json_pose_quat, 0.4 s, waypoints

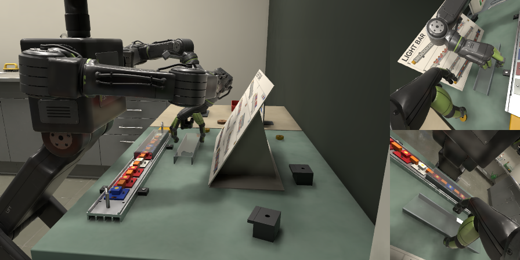R 310 138 45, 1 0 -100, -100 0 -1, 71, tips 15 3 124, 24 90 126, 7 90 125, -10 40 66, -21 39 59. L 328 296 144, 0 0 -100, -76 65 0, 71, tips 14 -4 124, 24 -90 125, 6 -90 126, -10 -40 66, -21 -39 59. Base. Camera 457 -873 368, -12 95 -28, 99 12 0
{"right": {"position": [0.310, 0.138, 0.045], "rotation": [0.002, -0.707, 0.707, -0.005], "gripper": 0.071, "thumb": [0.015, 0.003, 0.124], "index": [0.024, 0.090, 0.126], "middle": [0.007, 0.090, 0.125], "ring": [-0.010, 0.040, 0.066], "little": [-0.021, 0.039, 0.059]}, "left": {"position": [0.328, 0.296, 0.144], "rotation": [0.001, -0.420, 0.908, 0.000], "gripper": 0.071, "thumb": [0.014, -0.004, 0.124], "index": [0.024, -0.090, 0.125], "middle": [0.006, -0.090, 0.126], "ring": [-0.010, -0.040, 0.066], "little": [-0.021, -0.039, 0.059]}, "base": [0.000, 0.000, 0.000]}

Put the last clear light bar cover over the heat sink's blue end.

{"right": {"position": [0.310, 0.137, 0.028], "rotation": [0.000, -0.707, 0.707, -0.001], "index": [0.024, 0.090, 0.125], "middle": [0.007, 0.091, 0.125]}, "left": {"middle": [0.006, -0.089, 0.126], "little": [-0.022, -0.039, 0.059]}}
